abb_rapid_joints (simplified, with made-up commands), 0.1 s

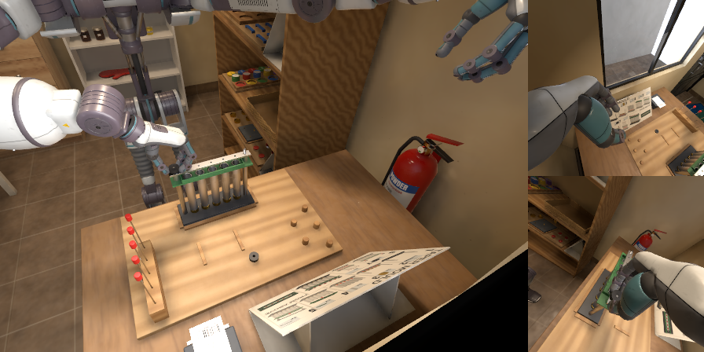R joints 83 43 -85 116 92 -57 -25, 512 11 246, 0 -1 -100, -6 100 -1, 20, tips 22 37 153, 33 76 154, 9 79 154. L joints 101 37 -19 27 59 -106 -12, 809 541 596, -26 -47 -85, -96 21 18, 42, tips 22 -27 153, 30 -89 155, 6 -89 154. Torso joints 560. Base. Camera 1145 -17 807, -63 32 -71, 41 91 4
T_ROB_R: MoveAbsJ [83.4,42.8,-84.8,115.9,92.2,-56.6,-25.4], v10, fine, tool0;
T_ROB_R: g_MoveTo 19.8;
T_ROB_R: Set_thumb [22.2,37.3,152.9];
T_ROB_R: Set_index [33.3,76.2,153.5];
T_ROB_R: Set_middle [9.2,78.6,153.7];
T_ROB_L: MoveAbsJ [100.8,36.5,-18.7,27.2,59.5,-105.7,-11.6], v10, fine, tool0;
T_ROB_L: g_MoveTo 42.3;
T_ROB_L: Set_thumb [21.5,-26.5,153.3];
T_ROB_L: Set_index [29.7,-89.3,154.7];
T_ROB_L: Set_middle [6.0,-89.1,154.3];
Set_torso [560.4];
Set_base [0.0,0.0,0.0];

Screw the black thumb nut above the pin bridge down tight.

T_ROB_R: MoveAbsJ [82.0,44.9,-84.6,121.6,75.2,-53.9,1.8], v300, fine, tool0;
T_ROB_R: g_MoveTo 4.8;
T_ROB_R: Set_thumb [23.2,54.3,147.9];
T_ROB_R: Set_index [32.5,71.1,151.9];
T_ROB_R: Set_middle [8.2,70.6,150.7];
T_ROB_L: MoveAbsJ [101.0,36.4,-18.9,26.5,59.3,-105.5,-12.0], v30, fine, tool0;
T_ROB_L: Set_thumb [21.7,-26.3,153.3];
T_ROB_L: Set_index [29.7,-88.8,154.9];
T_ROB_L: Set_middle [6.0,-89.8,155.0];
Set_base [-0.1,0.0,0.0];
